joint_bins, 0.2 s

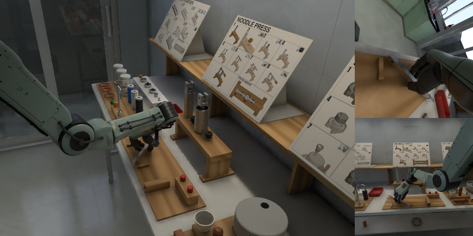R joints -21 24 64 42 -89 -126, 534 323 24, 25 28 -93, -75 66 0, 19, tips 20 36 148, 31 74 150, 8 75 150, -13 49 80. Torso joints 745. Camera 280 -692 746, 32 81 -49, 94 -35 2

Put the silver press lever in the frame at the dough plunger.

128 128 128 128 128 128 27 128 129 128 128 126 129 128 125 128 128 128 128 128
